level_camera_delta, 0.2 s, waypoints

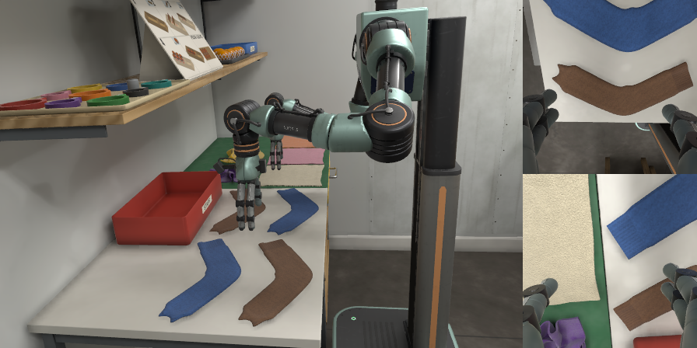R 31 506 1629, 0 100 0, -18 0 -98, 117, tips 0 -68 146, 12 66 147, -12 66 147. L -53 420 951, 0 100 0, 20 0 98, 117, tips 0 68 146, 12 -66 147, -12 -66 147. Base. Camera 630, -2 32 95, 100 7 0

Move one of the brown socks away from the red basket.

R492502499500506500484t500509499i500490499m500490499 L494513514500512500483t500491500i500511500m500511500 B500500500
